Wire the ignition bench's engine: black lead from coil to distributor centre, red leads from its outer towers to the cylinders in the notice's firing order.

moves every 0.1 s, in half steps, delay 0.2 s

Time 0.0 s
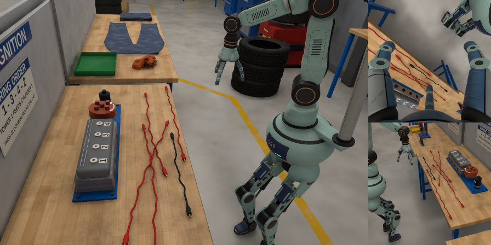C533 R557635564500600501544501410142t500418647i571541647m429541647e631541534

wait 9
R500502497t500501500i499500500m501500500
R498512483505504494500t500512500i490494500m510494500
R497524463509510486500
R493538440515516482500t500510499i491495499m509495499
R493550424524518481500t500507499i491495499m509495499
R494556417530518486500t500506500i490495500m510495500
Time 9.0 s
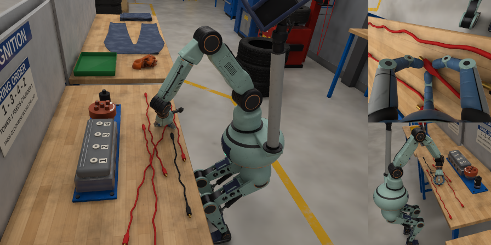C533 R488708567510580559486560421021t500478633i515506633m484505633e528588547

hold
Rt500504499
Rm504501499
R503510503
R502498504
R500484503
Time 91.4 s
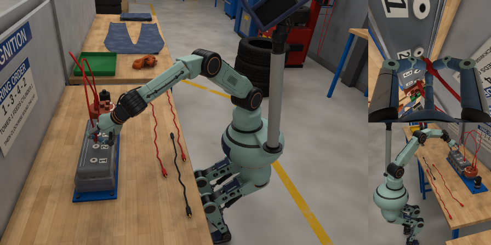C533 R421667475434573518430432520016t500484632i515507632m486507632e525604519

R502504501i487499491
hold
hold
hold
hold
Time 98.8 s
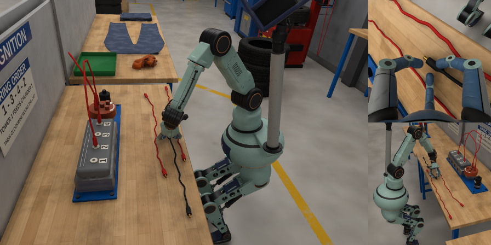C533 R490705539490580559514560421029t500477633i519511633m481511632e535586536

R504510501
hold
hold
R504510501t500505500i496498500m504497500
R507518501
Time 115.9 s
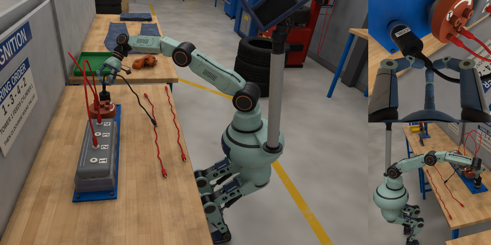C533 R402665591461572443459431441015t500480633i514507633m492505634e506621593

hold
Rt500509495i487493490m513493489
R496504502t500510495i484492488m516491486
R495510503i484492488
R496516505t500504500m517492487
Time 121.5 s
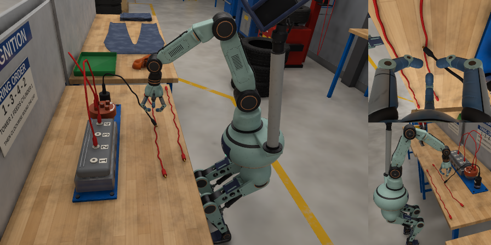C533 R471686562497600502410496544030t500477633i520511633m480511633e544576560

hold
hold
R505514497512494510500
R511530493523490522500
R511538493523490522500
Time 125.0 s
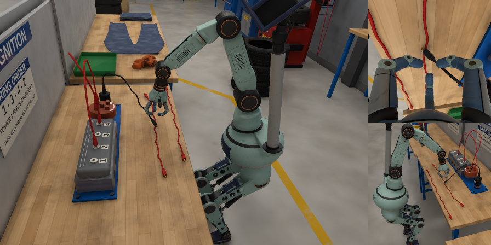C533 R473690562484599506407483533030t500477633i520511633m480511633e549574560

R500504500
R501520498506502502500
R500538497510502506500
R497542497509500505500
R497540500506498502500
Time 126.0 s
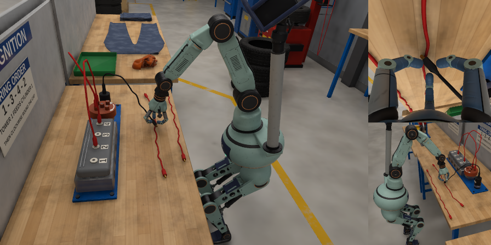C533 R472702562481597512408478532030t500477633i520511633m480511633e542578558

hold
Rt500505500i496498500m505498500
hold
Ri496498500m505498500
Rt500503500i495498500m504497500
Rt500503500i496498500m504497500
Rt500504500i499500500m500499500
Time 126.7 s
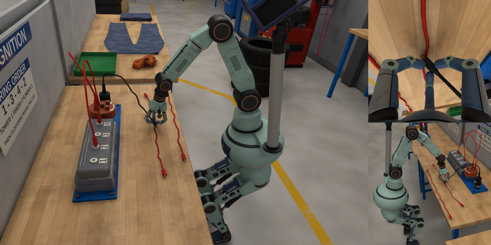C533 R471702562481597512408478532021t500482632i517509633m484510633e541578558

Rt500504500i500500499
Rt500504500
Rt500504500
Rt500504500
Rt500504500
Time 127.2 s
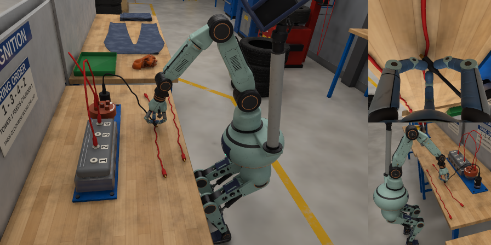C533 R471702562481597512408478532016t500487633i516509633m485508633e541578558

Rt500505500
Rt500505500
Rt500501499i498499499m503499498
Rt500502498i494497498m507497497
Rt500503497i493496496m508496496
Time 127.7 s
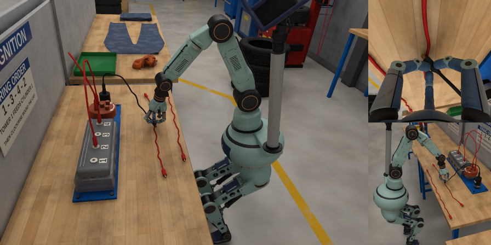C533 R471702562481597512408478532012t500494633i516509633m485508633e541578558

Ri494497497
Rt500503499i495498498m505498498
Rt500503498i496498498m505497497
Rt500500502i499499503m502499502
Ri499499503
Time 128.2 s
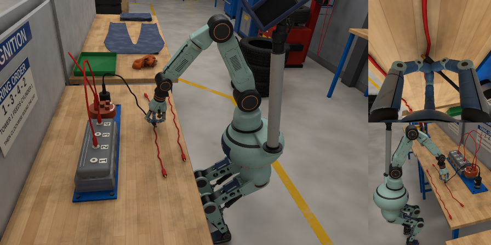C533 R471702562481597512408478532001t500496631i510506630m491505630e541578558

Ri498499502m503498501
Ri496498500m504497500
Ri495497499m505497499
Ri497498499m503498499
Rt500504498i496498497m504498497
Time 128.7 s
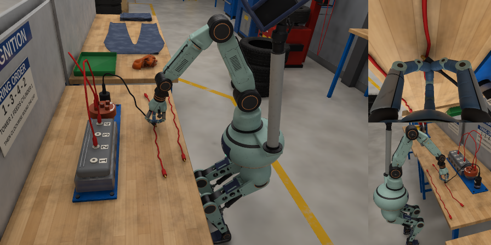C533 R471702562481597512408478532000t500495633i509505633m492505634e541578558

Rt500504497
hold
hold
hold
R500498500t500503498m504498497
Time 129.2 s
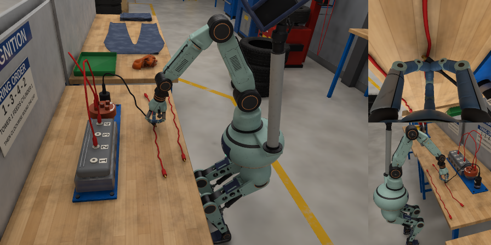C533 R471702562481597512408478532000t500495634i508504633m492504634e541578558

R500492500
R500482500
R500472500t500502498i497499498
R500464500
R500460500
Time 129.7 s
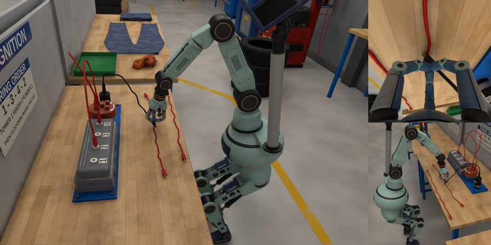C533 R472700562481597512408478532000t500495634i508504633m492505634e542577558

R498468499m504499497
R498486499t500502498
hold
R500500500
Ri498499498
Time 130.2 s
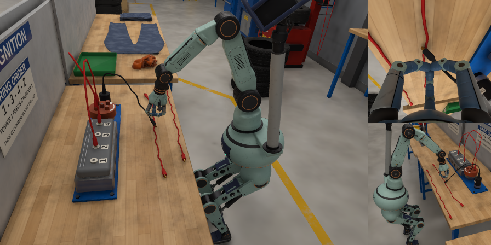C533 R471692562481597512408478532000t500495633i508505633m492505633e548575559

Rt500500498i499500498m502499498
R500498500t500492499i505504499m496503499
R505494497t500484501i511507500m489507499
R513488490t500483501i512507501m488507500
R515488492t500489500
R508494496t500496499
hold
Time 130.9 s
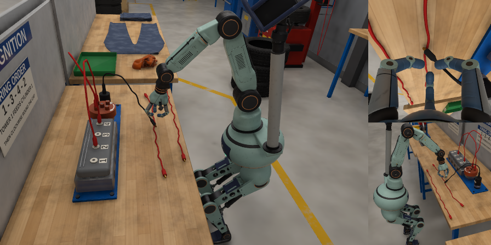C533 R473691561481597512408478532026t500478633i518511632m483511632e550574559

hold
Rt500501500i499499500m500499500
R497510500
R492530501500504500500
R487542503500504503500
R489542504500502503500
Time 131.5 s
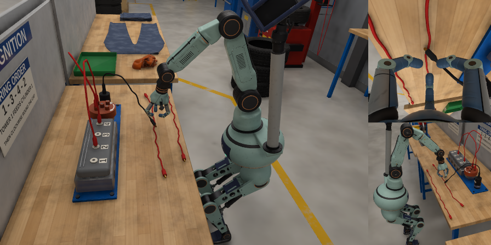C533 R474691561481597512408478533030t500477632i520512633m480511632e550574559

R493536505
R495530503
R496520502
R499510502
hold
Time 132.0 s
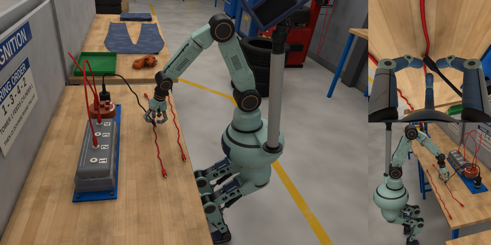C533 R471701561480597513409477535030t500477632i519511633m480511632e542578558

hold
hold
Rt500505500i496497500m504498500
hold
Ri495497500m504498500
Rt500503500i495497499m504498500
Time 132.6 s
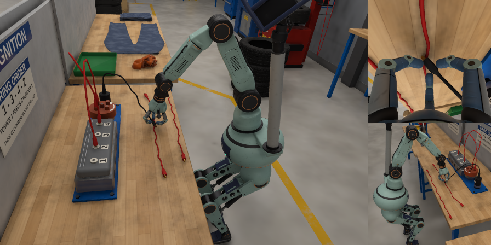C533 R471703562480597513409477534028t500478632i519511633m481511632e541578558

Rt500503500i495497499m504498500
Rt500504500i499500499m500501500
Rt500504500m500501499
Rt500504500i500501499
Rt500504500
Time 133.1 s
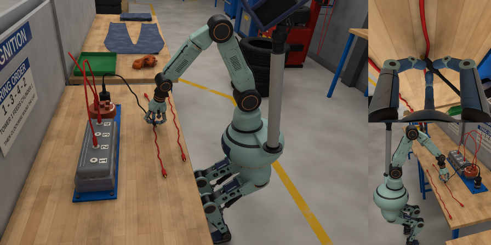C533 R471702562480597513409477534018t500485632i515507633m484509634e541578558

Rt500504500
Rt500504500
Rt500504500
Rt500504500
Rt500500499i498499499m502499499
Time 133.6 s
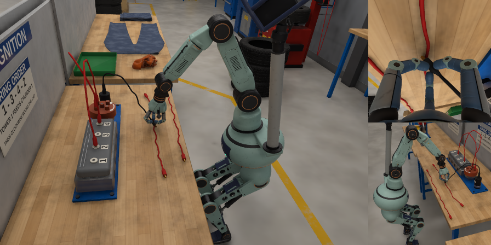C533 R471703562480597513409477534014t500491632i515508633m483510633e541578558

Rt500502498i495497497m505497497
Rt500504497i492496496m508495496
Ri492496495m508495495
Rt500503498i495498497m506497497
Rt500503499i496498498
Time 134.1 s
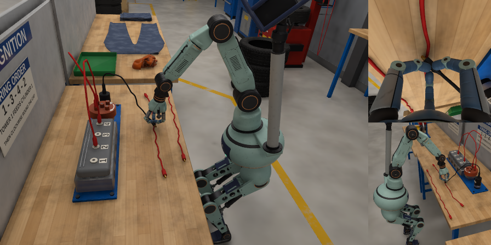C533 R471703562480597513409477534006t500495631i511506630m487507631e541578558

hold
Rt500499503i499499504m500500504
Ri499499503
Ri498498502m502499503
Ri495497500m504498501
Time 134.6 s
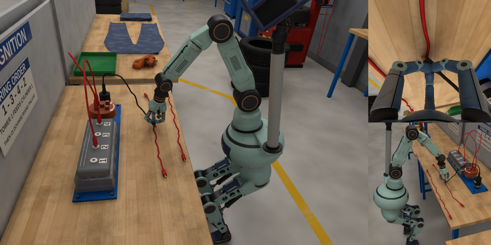C533 R471703562480597513409477534001t500496631i509506631m490506630e541578558

Rm505497499
Ri495497499m505497499
R500496500t500503498i496498497m503498498
R500492500t500504497i495498496m504498497
R500482500
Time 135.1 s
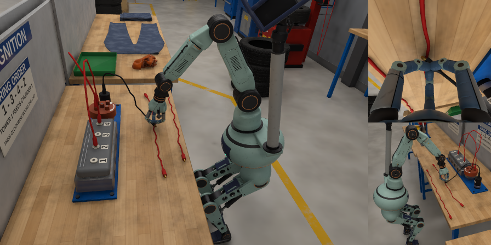C533 R471702562480597513409477534000t500494634i508504634m492504634e541578558

R500472500
R498464499
R498460499m503499497
R500470500t500503497
R500486500
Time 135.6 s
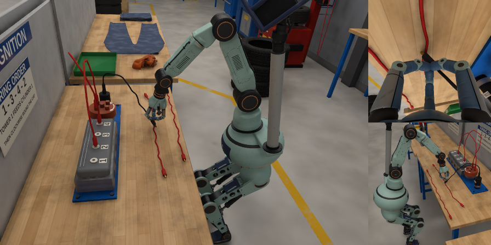C533 R471697562480597513409477535000t500494634i508504634m493504633e545576558

Ri496498497
hold
hold
R500498500t500500498i498500497m501500498
R503496500t500493500i504503499m496503500
R509492495t500484501i511507499m489506500
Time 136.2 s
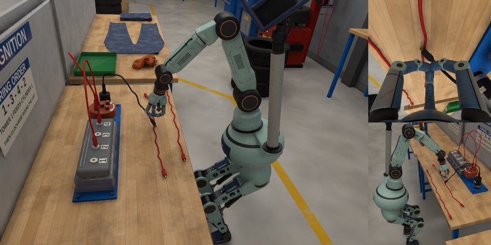C533 R471692561480597513409477534000t500495633i507504633m493505632e547575559

R516488490t500483501i512508500m488507501
R512490492t500489500
Ri505502500
hold
hold
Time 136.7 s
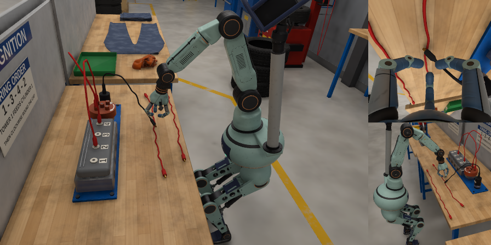C533 R473690560480597513409476535028t500477633i518512632m481511633e550573559

R496518499504506498500t500501500i500500501m500499500
R492538501507512498500
R487544503507510498500
R491540505506506499500
R495534506
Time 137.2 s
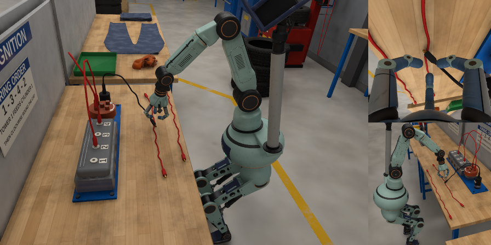C533 R472694560481597516410477538031t500477633i520512633m480511633e546575558

R496528505
R497516503
hold
hold
hold
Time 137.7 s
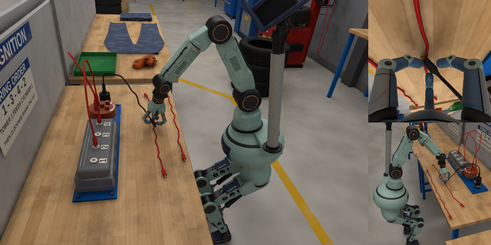C533 R470703561482597519411476540030t500477633i520512633m480511633e539579557

Rt500505500i495497500m505498500
hold
Ri495497500m505498500
Rt500504500i495497500m505497500
Rt500504500i495497500m505497500
Rt500504500i499500499m500500499
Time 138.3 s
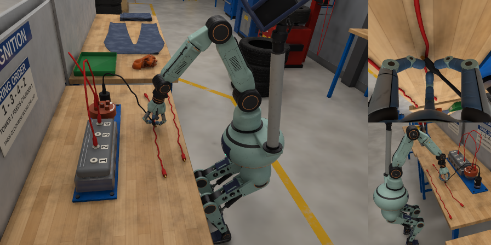C533 R471703561482597519411476540021t500482633i516509633m484509633e539579557

Rt500504499
Rt500505499
Rt500504500
Rt500504500
hold
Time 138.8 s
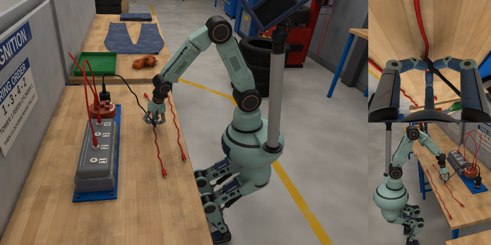C533 R471703561482597519411476540016t500488632i515508633m484509633e539579557

Rt500500499i496498498m504498498
Rt500502498i494496496m506497496
Rt500503497i492495495m509496495
hold
Ri491497495
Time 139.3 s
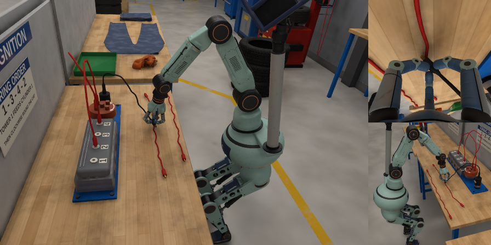C533 R471703561482597519411476540013t500491632i515508633m484508633e539579557

Rt500501500
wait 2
Rt500500501
Ri490499494
Rm509497495
hold
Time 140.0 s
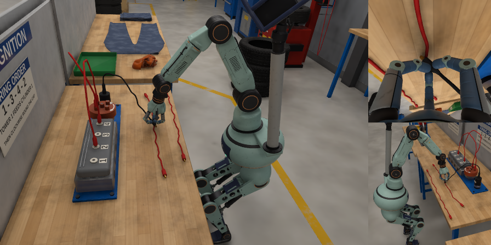C533 R471702561482597519411476540011t500494630i515506633m484507633e539579557

Rt500499501m509497494
hold
Ri489499494
R500500500i489500494
R500494500
R500486500
R500476500t500501499i492497495m509498495
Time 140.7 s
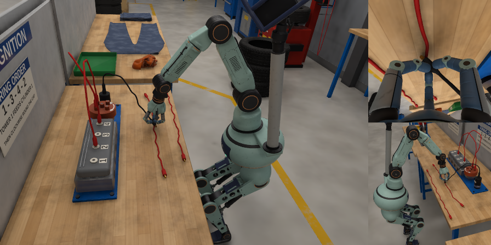C533 R471702561482597519411476540011t500493630i515506633m484507633e540579557

R500468500
R498462499m509500496
R498462499
R500476500
hold
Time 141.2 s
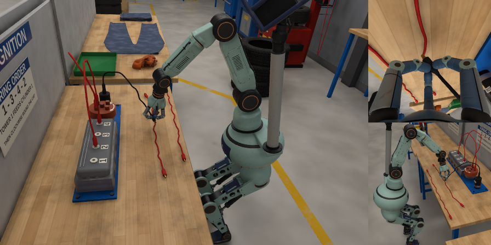C533 R471694561482597519411476540011t500493630i515506633m484506632e544576557

hold
hold
R487478500497492503500t500502499i488497493m511497494
R474454499495484509500i488497492m511497493
R463430498494478513500t500502499
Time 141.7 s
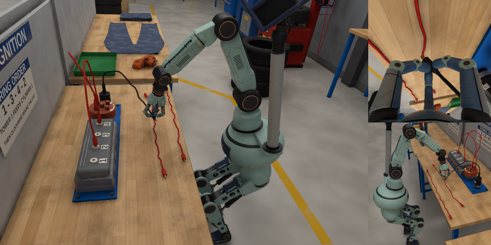C533 R470692561482597518411476539010t500494629i515506633m484506632e546576558

R451414496492474516500i487497492m512497493
R441414495492470519500t500502499i489497493
R430420496493468520500m512497493
R419434494496470523500
R408450491498470524500t500503499i492497496m506497496
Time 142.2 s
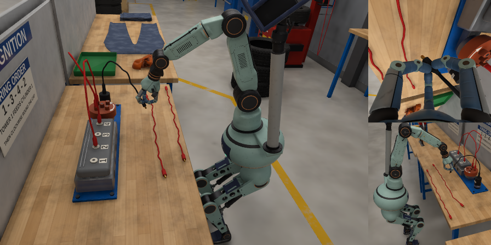C533 R457671560465593506409464519003t500496628i511504630m489505630e554572560

R406464491501472524500t500500505i499501504m500500504
R440482497502484517500m501500504
R480496499t500500503i497500502m502499502
Ri495498500m505498500
R500500500500500500500i494497499m505497499
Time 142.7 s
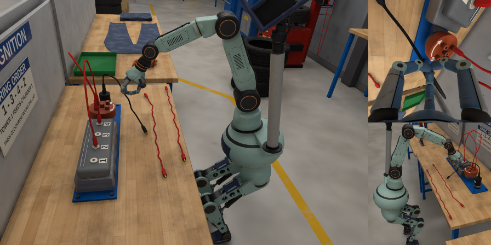C533 R437661559449586497414449500002t500496633i510505633m490506633e548574560

Ri496498498
R500500500t500504498i495498496m504498496
R514506493495508493500t500501498i498500496m502499496
R530516483490518484500t500492500i504503498m495503498
R544526472488530474500t500484500i510506499m490506499
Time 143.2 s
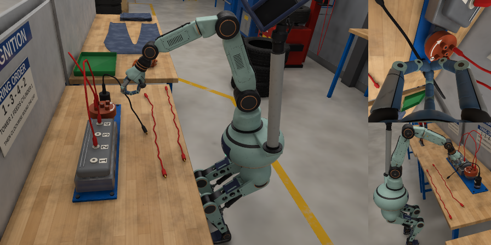C533 R437661558449586496414449501000t500496633i508504634m492505634e548574560

R559534463487540468500t500483501i510506500m489506500
R565536460491546467500t500489500
R567538457495550465500
R560546462500548472500i502501500
R548554470505542478500
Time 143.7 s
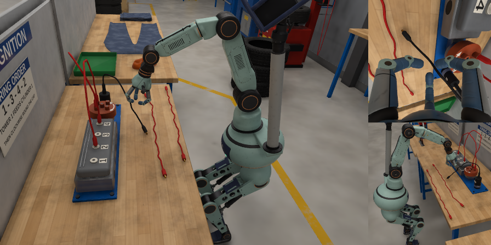C533 R452669550472596501411474536028t500478633i518510633m481511632e548575558

R534560481506530484500
R516564490502516491500
R505562497
R500552500
R499536502500500500500
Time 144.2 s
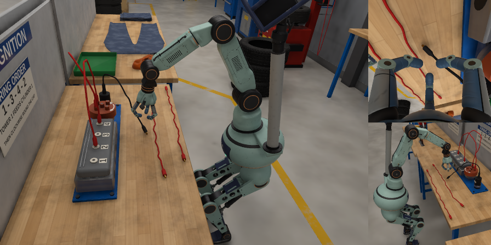C533 R462685544489599509421486560030t500477633i520511633m480511633e541578555

R499518502
hold
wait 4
R499498502
hold
hold
